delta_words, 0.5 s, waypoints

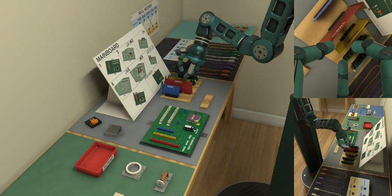R 136 616 1152, -33 91 26, 20 -20 96, 32, tips 0 -24 152, 21 12 152, -21 12 153. Base. Camera 723, -4 54 84, 100 7 0

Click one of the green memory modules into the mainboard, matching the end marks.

R down 22 away 49 tipnear 23 cw 52 tipright 10 open 1t500500500i500500500m500500500 B500500500
